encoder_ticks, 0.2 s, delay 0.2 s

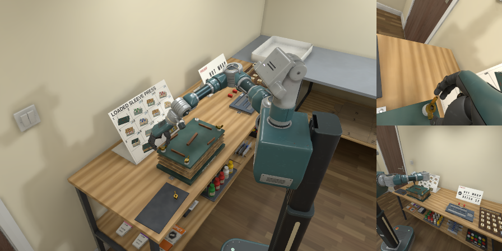R joints 88 59 -101 113 -117 47 -143, 538 -142 148, 0 0 -100, 88 47 0, 37, tips 10 23 124, 24 74 126, 7 74 125, -10 41 65, -21 39 59. Torso joints 715. Base. Camera 156 810 1062, 20 -76 -61, -97 -25 0
3055,2717,902,3332,719,2587,416,37,10,23,124,24,74,126,7,74,125,-10,41,65,-21,39,59,715,0,0,2048

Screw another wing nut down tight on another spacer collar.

3048,2695,907,3347,691,2603,456,44,14,15,125,24,75,125,7,74,125,-10,41,65,-21,39,60,715,0,0,2048
